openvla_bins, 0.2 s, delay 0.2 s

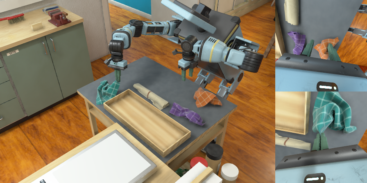R -120 -80 1646, 0 88 48, -89 -22 40, 3. L 280 -85 1525, 6 78 62, 76 -44 47, 48. Base. Camera 1890, -6 -79 -62

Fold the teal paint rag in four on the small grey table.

129 106 125 122 110 116 12 122 124 131 136 124 132 118 128 128 128
